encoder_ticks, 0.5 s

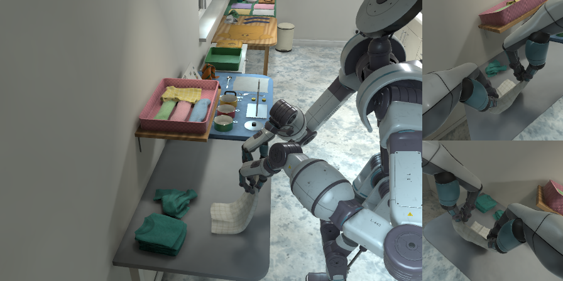R joints 39 11 -51 131 10 -105 49, 463 128 988, -7 15 -99, 97 23 -3, 0, tips 19 47 154, 30 62 155, 5 62 155. L joints 19 71 -21 140 48 -64 48, 460 244 988, -8 -16 -98, -98 21 4, 0, tips 20 -49 154, 31 -63 155, 6 -62 154. Torso joints 537. Base. Camera 456 1285 1892, 13 -82 -56, -99 -15 -1
2488,2170,1472,3535,2161,855,2609,0,19,47,154,30,62,155,5,62,155,2266,2853,1809,3643,2597,1323,2596,0,20,-49,154,31,-63,155,6,-62,154,537,0,0,2048

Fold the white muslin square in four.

2608,2181,1465,3527,2324,776,2718,0,26,81,139,28,40,145,7,50,149,2380,2834,1806,3637,2729,1206,2581,0,25,-82,139,28,-39,144,7,-53,149,537,0,0,2048
